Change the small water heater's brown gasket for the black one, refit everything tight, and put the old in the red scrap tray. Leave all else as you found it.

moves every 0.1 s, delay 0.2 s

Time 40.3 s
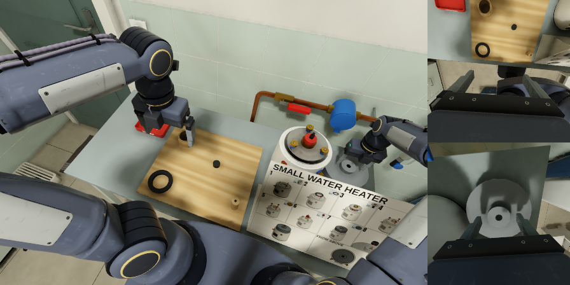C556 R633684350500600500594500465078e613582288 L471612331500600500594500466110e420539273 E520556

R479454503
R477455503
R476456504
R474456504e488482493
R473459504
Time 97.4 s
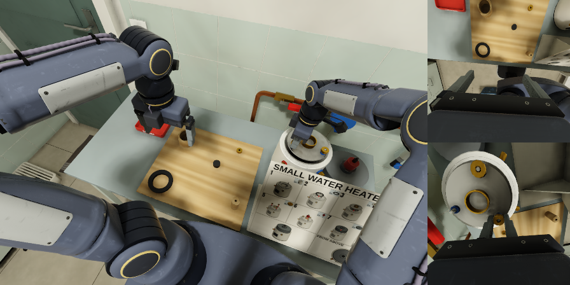C556 R570655355500600500449500414023e575552291 L471611331500600500594500466110e421539273 E520556

R500500499500441500500
R500500499500442500500e519508499
R500500499500443500500
R500500498500441500500
R500500498500440500500
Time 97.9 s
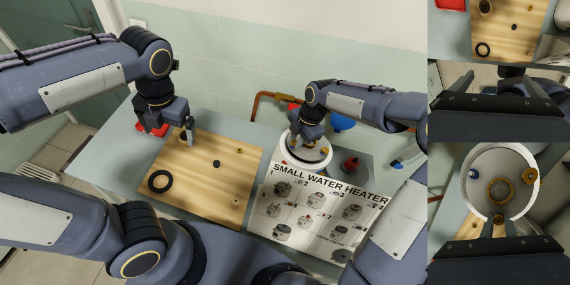C556 R570655355500600500546500411023e584555290 L471611331500600500594500466110e421539273 E520556

R500500498500442500500
R500500498500442500500
R501500498500442500500e517511500
R501500498500441500500
R501500498500442500500
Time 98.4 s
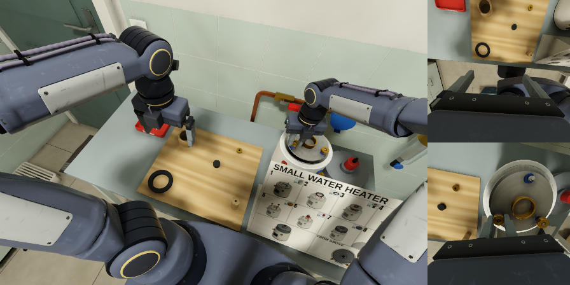C556 R570655355500600500599500513023e594561289 L471611331500600500594500466110e421539273 E520556

R501500498500442500500
R501500498500442500500
R501500498500442500500e513514501
R501500499500442500500
R501500499500443500500
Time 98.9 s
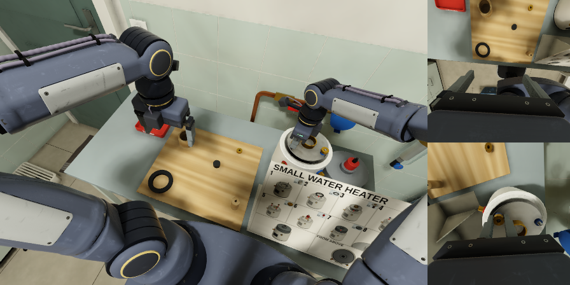C556 R570655355500600500532500595023e601566289 L471612331500600500594500466110e421539273 E520556

R501500499500442500500
R501500499500441500500
R501500499500442500500e511514501
R501500499500446500500
R501498499500466500500
